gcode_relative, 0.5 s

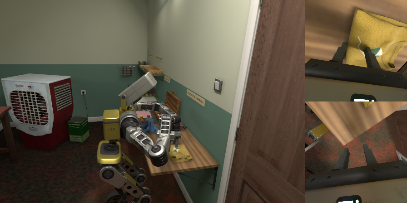R 268 -242 912, 1 0 -100, 94 -33 1, 38. L 419 -7 795, 0 -9 -100, 2 -100 9, 49. Base. Camera -30 -1246 1570, 19 93 -31, 98 -19 3

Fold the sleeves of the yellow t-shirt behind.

T2 G91 G1 X-0.5 Y1.3 Z-16.3 A0.5 B0.2 C0.0 S48.8
